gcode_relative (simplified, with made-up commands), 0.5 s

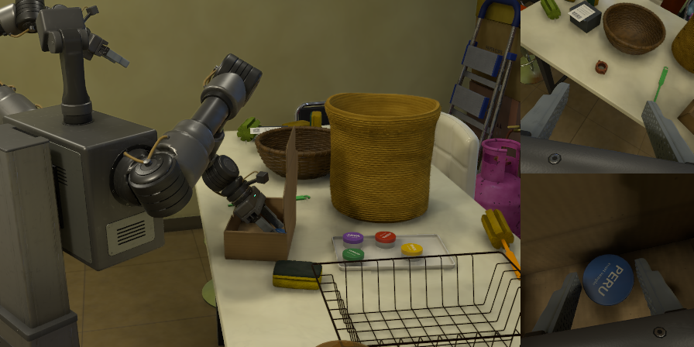R 498 -158 36, 42 -54 -73, -79 -61 0, 58. L 425 402 420, 78 -17 -60, -21 -98 1, 78. Base. Camera -706 -1352 800, 65 68 -34, 72 -70 -2

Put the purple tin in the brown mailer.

T1 G91 G1 X0.8 Y9.4 Z98.5 A1.6 B-1.5 C2.8 S58.2
